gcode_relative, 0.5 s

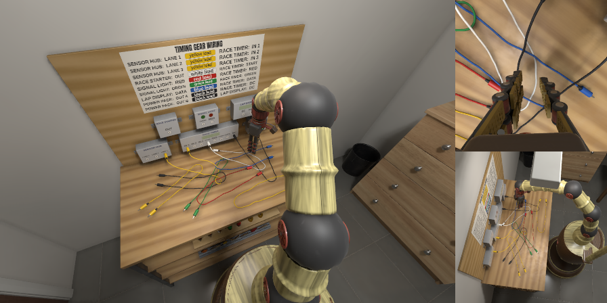R 607 -211 80, 2 1 -100, 58 -81 0, 28. Base. Head -22 48. Camera 50 159 777, 62 -25 -74, -37 -93 0

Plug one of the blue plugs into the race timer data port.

G91 G1 X51.6 Y77.2 Z2.7 A-0.2 B0.2 C16.1 S22.5
